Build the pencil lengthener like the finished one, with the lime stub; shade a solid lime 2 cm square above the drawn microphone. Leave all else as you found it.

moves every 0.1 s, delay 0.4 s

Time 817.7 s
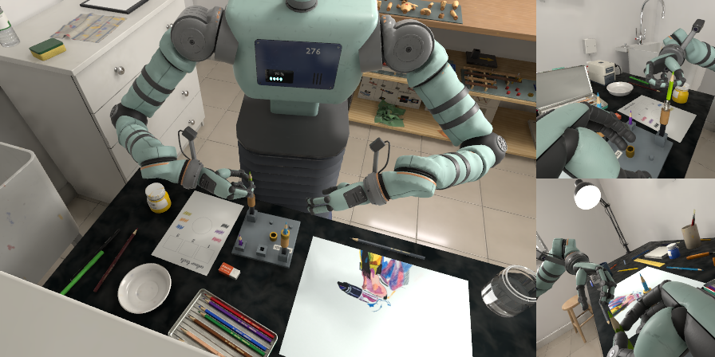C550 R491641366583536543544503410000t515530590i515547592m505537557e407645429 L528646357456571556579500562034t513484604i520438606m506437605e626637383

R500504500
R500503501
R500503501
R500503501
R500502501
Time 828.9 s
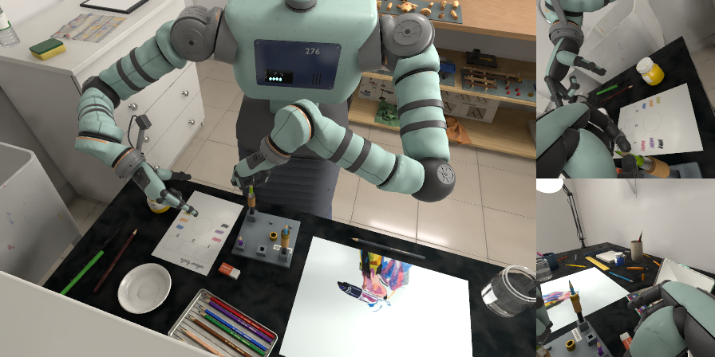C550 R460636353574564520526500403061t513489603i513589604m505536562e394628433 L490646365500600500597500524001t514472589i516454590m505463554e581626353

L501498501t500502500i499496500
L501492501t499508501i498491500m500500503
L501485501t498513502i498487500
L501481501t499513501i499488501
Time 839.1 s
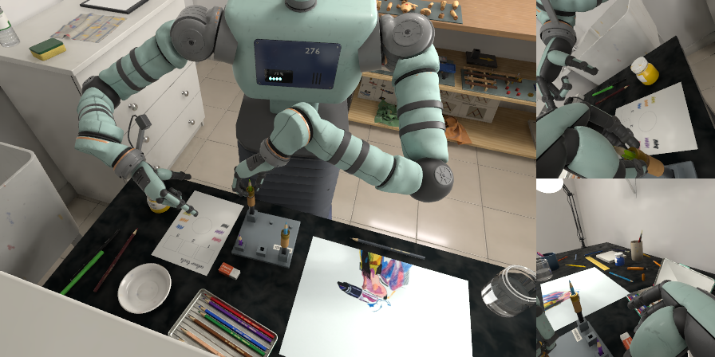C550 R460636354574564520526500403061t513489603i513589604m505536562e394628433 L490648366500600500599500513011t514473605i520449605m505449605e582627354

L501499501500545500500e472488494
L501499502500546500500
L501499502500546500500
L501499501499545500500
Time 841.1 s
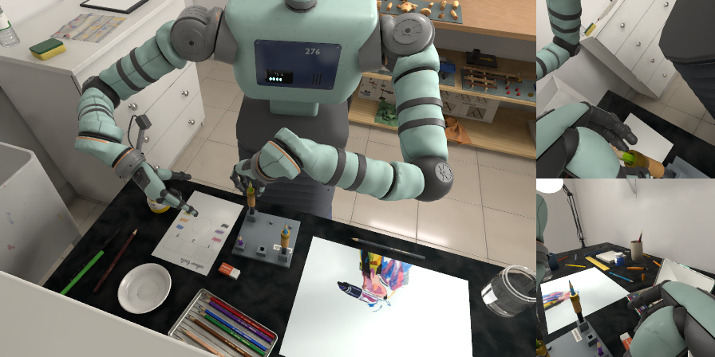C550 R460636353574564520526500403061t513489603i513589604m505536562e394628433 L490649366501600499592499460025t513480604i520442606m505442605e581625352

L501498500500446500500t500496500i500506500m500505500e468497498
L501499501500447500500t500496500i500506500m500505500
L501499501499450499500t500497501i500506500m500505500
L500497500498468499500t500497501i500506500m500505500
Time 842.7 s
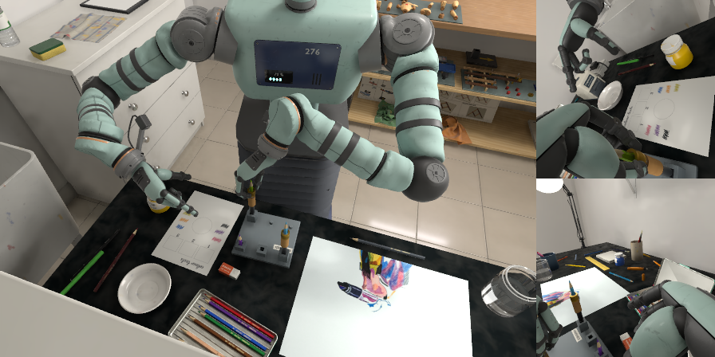C550 R460636353574564520526500403061t513489603i513589604m505536562e394628433 L490649366501600500588499547010t514474604i521452606m505450605e578624351

L501498501501554500500e474492496
L501498501500554500500
L501499501500554500500
L501499501500554500500
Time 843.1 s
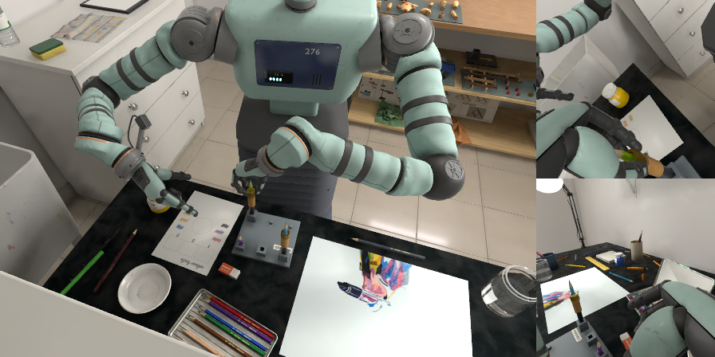C550 R460636353574564520526500403061t513489603i513589604m505536562e394628433 L490649366501600499590499457010t514474605i521453606m505450605e580620350

L501498501500551500500t499493498i499503499m500503499
L501498501500534500500t500497500i500501500m500501500
L501498501499515500500t500501500i500499500m500499500
L502498501499503500500t500501500i500499500
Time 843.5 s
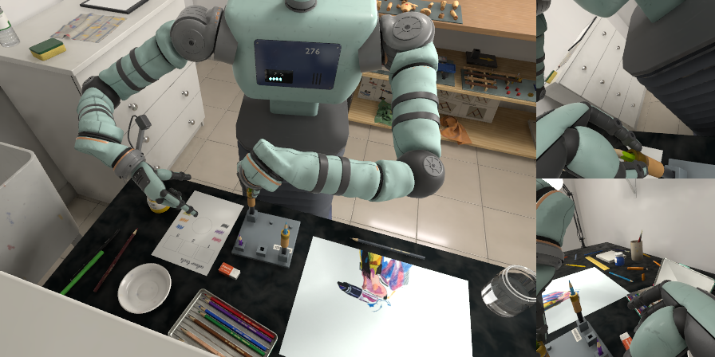C550 R460636353574564520526500403061t513489603i513589604m505536562e394628433 L491649366500600500540500408010t514474605i521453606m505450605e568616349

L502499501500498500500t500502500i500498500m500498500
L501499501t500502500i500498500m500498500
Lt500505500i500494500m500495500
Lt499505499i499491499m500494499
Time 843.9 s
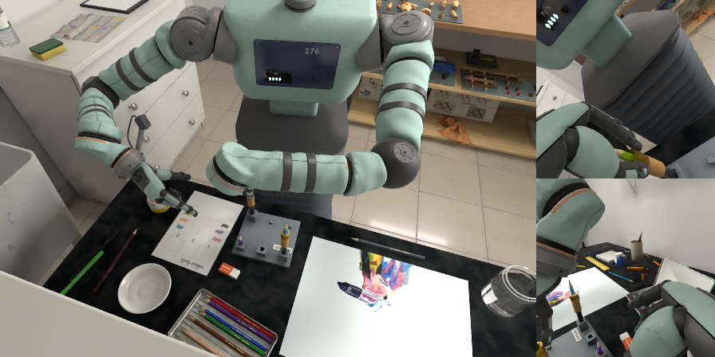C550 R460636353574564520526500403061t513489603i513589604m505536562e394628433 L490649366500600500489500401012t514475605i521452606m505449606e557610349

Lt499502499
hold
L501499501499495500500m500499500
L501499501499475500500
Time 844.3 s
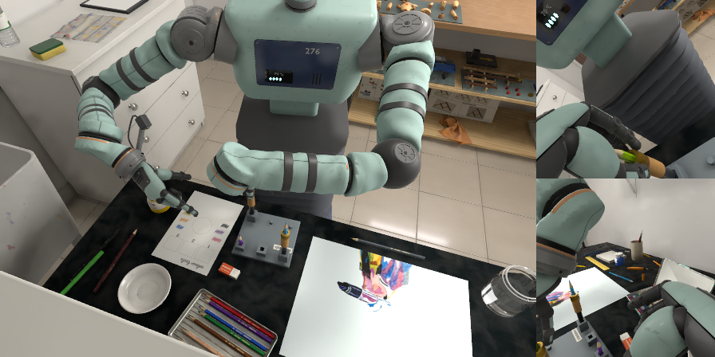C550 R460636353574564520526500403061t513489603i513589604m505536562e394628433 L490649366500600500491500400020t514479605i521448606m505446606e557610349

L501498501500456500500e534521500
L502498501501448500500
L502499500500446500500
L501499500500446501500e536513505
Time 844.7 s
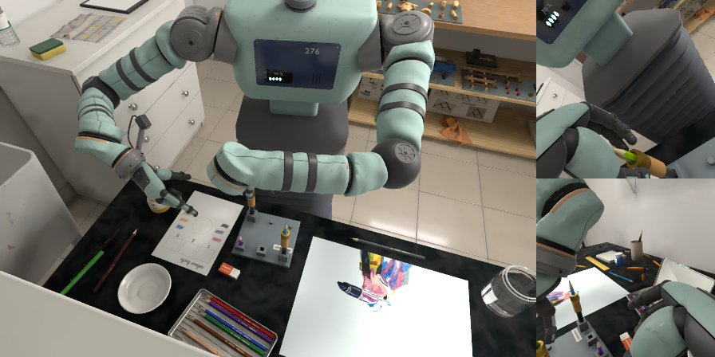C550 R460636353574564520526500403061t513489603i513589604m505536562e394628433 L490649366500600500494500400026t513480604i520442605m505442605e558610349

L500499501500447501500i500501500
L500499501500447501500e522506505
L501499501500446500500
L501498501500446500500e501504502
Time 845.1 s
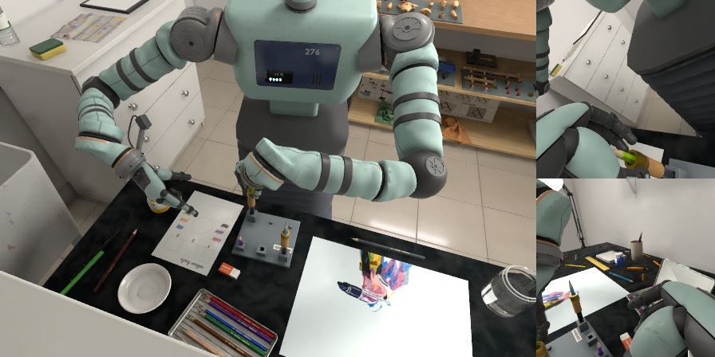C550 R460636353574564520526500403061t513489603i513589604m505536562e394628433 L490649366501600499562499422026t513480604i520441605m505442605e574618349

L501498500500446501500t500498500i500502500m500503500
L500499500500446501500t500496500i500504500m500504500
L501499500500446500500m500504500
L501498500499445499500t500497500i500504500m500504500
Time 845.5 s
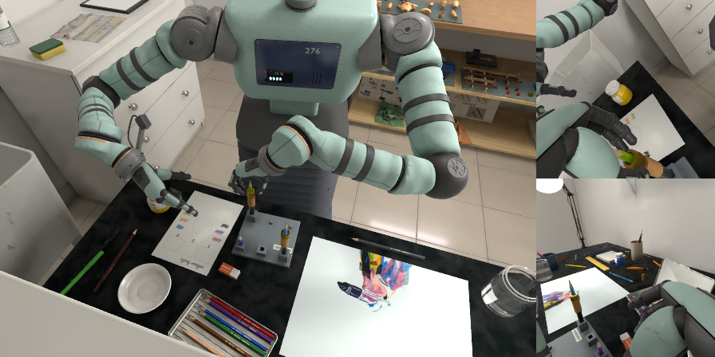C550 R460636353574564520526500403061t513489603i513589604m505536562e394628433 L490649366501600500600499492025t513480604i520442605m505442605e583620350

L500498500498451499500t500497500i500504500m500504500
L500498500498471500500i500504500m500504500
Lt500497500i500504500m500504500
L502498500t500502500i500505500m500505500
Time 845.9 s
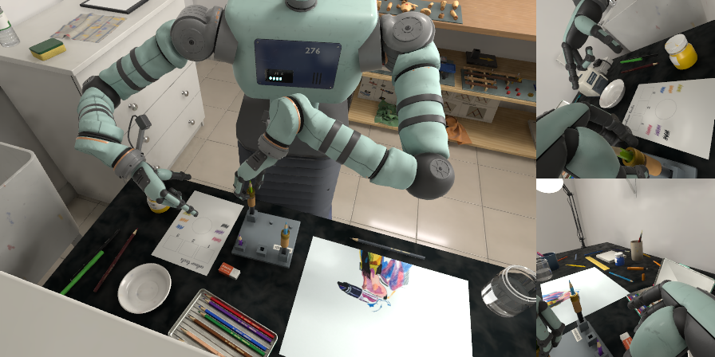C550 R460636353574564520526500403061t513489603i513589604m505536562e394628433 L491649366500600501574499567019t513477604i520445605m505445605e575620350

L502498500500505499500t499500500i500501500m500501500
L501499501500525499500t500495499i500501499m500501499
L501499502501544500500t501490498m500501499
L501499502500552500500i499502499m500502499
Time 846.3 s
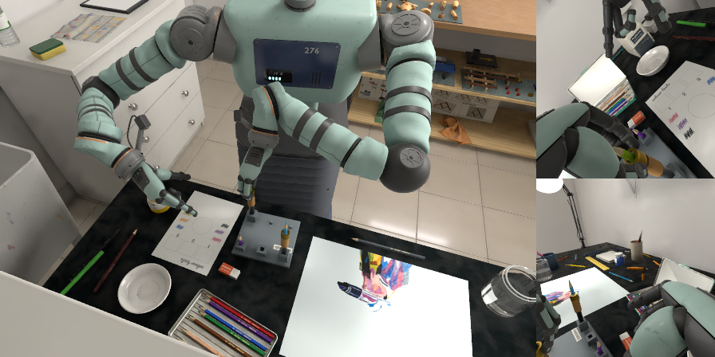C550 R460636353574564520526500403061t513489603i513589604m505536562e394628433 L490649366499600500537501593013t513475604i520449605m505449605e563613349

L501499501499554501500t500493498i499504499m500503498e536510504
L501499501500555501500i499505499
L501498501500555501500m500504499e517499500
L500498500501554501500
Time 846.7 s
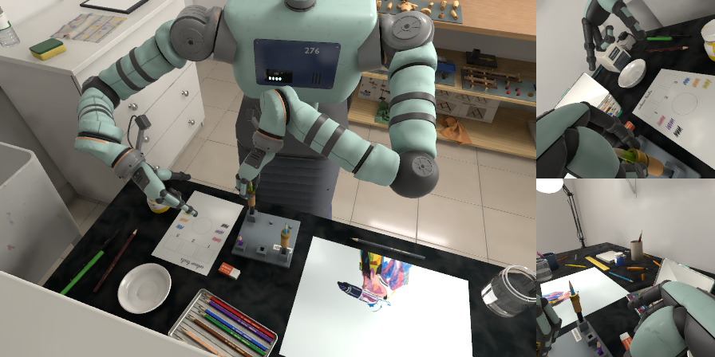C550 R460636353574564520526500403061t513489603i513589604m505536562e394628433 L490649366501600501573499568012t513474604i520449605m505450605e575621350

L500499500501554500500e492495497
L501498501500554500500
L501498502500554501500
L501499501500554500500e465490497
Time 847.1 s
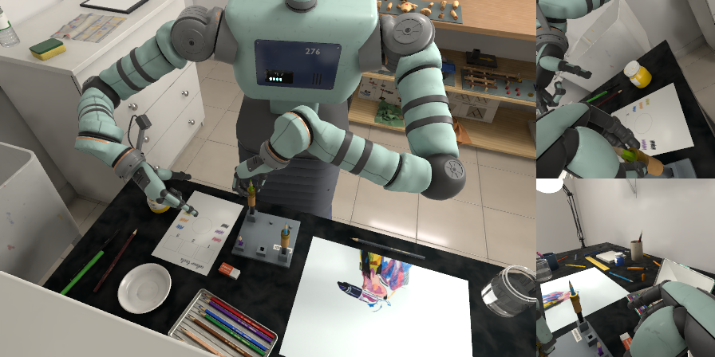C550 R460636353574564520526500403061t513489603i513589604m505536562e394628433 L491649366501600499600499502011t514474604i520450605m505450605e583621350

L501498501500554500500
L501498502500554500500
L501498502500549500500t500495499i500502499m500502499
L501498501500530500500t500499500i500501500m500501500
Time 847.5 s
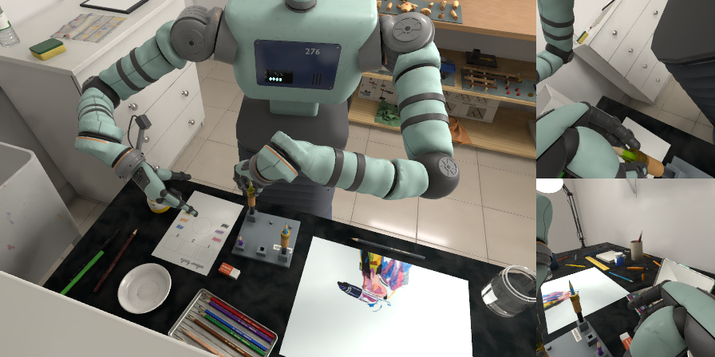C550 R460636353574564520526500403061t513489603i513589604m505536562e394628433 L490649366500600499570499429011t514474604i520450605m505450605e576618349

L501498501499512500500t500501500i500499500m500499500
L502498501499502500500t500501500i500499500m500498500
L502499501500493500500t500502500i500498500m500498500
L501499501500473499500t500502500i500497500m500497500
